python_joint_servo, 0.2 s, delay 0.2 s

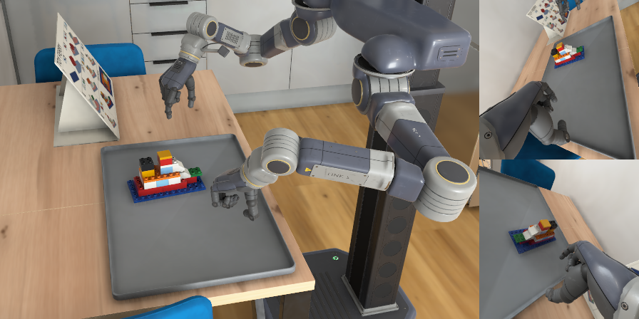R joints 62 58 -67 111 65 -83 0, 462 -191 145, 0 0 -100, 80 61 0, 47, tips 15 5 123, 15 89 124, 6 44 74, -10 40 66, -21 39 59. L joints 85 80 -84 105 104 -68 -39, 418 290 142, 0 0 -100, -58 82 0, 26, tips 16 -19 106, 16 -75 107, 7 -43 74, -10 -40 66, -21 -40 59. Torso joints 500. Base. Camera 664 1242 907, -21 -81 -54, -97 24 2
right.servo_j([1.075, 1.020, -1.177, 1.946, 1.141, -1.441, -0.008])
right.gripper.move(0.047)
right.move_thumb(0.015, 0.005, 0.123)
right.move_index(0.015, 0.089, 0.124)
right.move_middle(0.006, 0.044, 0.074)
right.move_ring(-0.010, 0.040, 0.066)
right.move_little(-0.021, 0.039, 0.059)
left.servo_j([1.478, 1.389, -1.469, 1.826, 1.809, -1.189, -0.678])
left.gripper.move(0.026)
left.move_thumb(0.016, -0.019, 0.106)
left.move_index(0.016, -0.075, 0.107)
left.move_middle(0.007, -0.043, 0.074)
left.move_ring(-0.010, -0.040, 0.066)
left.move_little(-0.021, -0.040, 0.059)
torso.move(0.500)
base.move(0.000, 0.000, 0.000)

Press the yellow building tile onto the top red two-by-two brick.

right.servo_j([1.286, 1.011, -1.123, 1.842, 1.437, -1.541, -0.530])
right.gripper.move(0.048)
right.move_thumb(0.014, 0.004, 0.123)
right.move_index(0.015, 0.090, 0.124)
left.gripper.move(0.025)
left.move_thumb(0.016, -0.019, 0.107)
left.move_middle(0.007, -0.044, 0.073)
left.move_ring(-0.010, -0.041, 0.066)
left.move_little(-0.022, -0.040, 0.060)
